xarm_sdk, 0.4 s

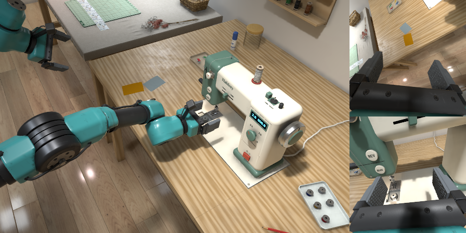R 985 -62 871, 100 4 -5, 4 -100 -1, 94. L 601 246 1053, 80 4 -60, -38 -73 -56, 94. Camera 504 -664 1620, 35 61 -71, 88 -48 3
right.set_servo_cartesian([984.7, -61.6, 870.9, -171.3, -87.0, -6.5])
right.set_gripper_position(850)
left.set_servo_cartesian([601.2, 245.9, 1053.1, -136.8, -34.9, -55.7])
left.set_gripper_position(850)

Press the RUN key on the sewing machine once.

right.set_servo_cartesian([993.3, -56.7, 871.6, -171.1, -87.0, -6.6])
